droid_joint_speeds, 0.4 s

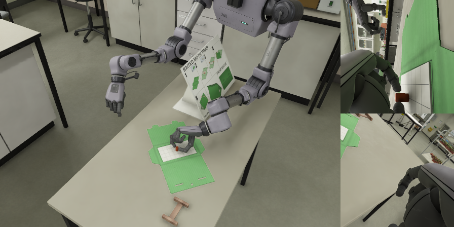R joints 41 -6 62 24 -68 -41, 693 -124 58, 10 9 -99, 74 66 14, 29, tips 15 16 108, 24 76 110, 5 44 74, -11 40 66, -27 38 60. L joints 12 1 91 44 -48 -96, 628 184 18, 75 6 -66, -29 93 -24, 8, tips 15 -28 109, 22 -59 110, 5 -45 63, -12 -42 56, -27 -39 51. Torso joints 478. Base. Camera 1177 747 921, -50 -55 -67, -74 67 1

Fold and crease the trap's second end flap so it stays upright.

[0.00, 0.00, 0.00, 0.00, 0.00, 0.00, 0.70, 0.000, 0.000, 0.000, 0.000, 0.000, 0.000, 0.000, 0.000, 0.000, 0.000, 0.000, 0.000, 0.000, 0.000, 0.000, 0.02, -0.02, 0.22, -0.15, -0.18, 0.21, 0.68, 0.000, 0.026, 0.006, 0.003, -0.030, 0.000, 0.000, 0.000, 0.018, 0.001, 0.003, 0.017, 0.001, 0.003, 0.015, 0.000, 0.000, 0.000, 0.000]
